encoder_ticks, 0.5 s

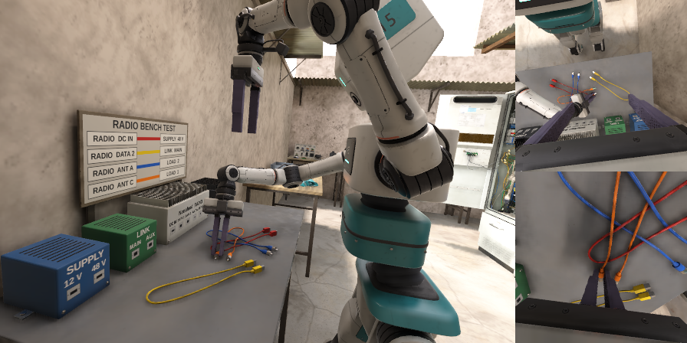R joints 65 12 -69 70 80 -78 -49, 509 49 18, -7 42 -90, -98 -18 0, 13. L joints 147 19 -119 77 142 -100 48, 425 118 410, 0 0 -100, 0 100 0, 128. Torso joints 383. Base. Camera 230 774 397, 22 -96 -14, -97 -24 8
2785,2181,1268,2847,2959,1157,1491,13,3725,2269,699,2923,3663,915,2594,128,383,0,0,2048

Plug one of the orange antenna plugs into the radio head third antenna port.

2838,2262,1297,2960,2929,1077,1777,0,3724,2269,699,2923,3663,915,2594,128,383,0,0,2048
